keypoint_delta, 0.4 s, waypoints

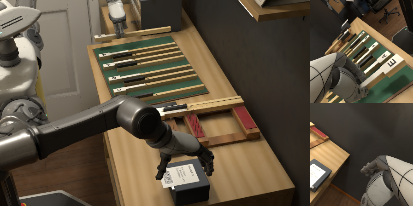R 61 864 809, 0 100 0, 97 0 23, 104, tips 9 -10 133, 25 112 135, 7 113 135, -11 113 131. L -173 1070 1841, 13 99 4, -31 0 95, 7, tips 17 -39 134, 26 -62 136, 7 -63 135, -11 -47 60. Base. Camera 1152, -1 63 78, 100 1 0

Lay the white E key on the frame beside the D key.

R500500499500501501500500501 L532470428506500493502500506t502482494i498510497m499507497r500501500 B500500500
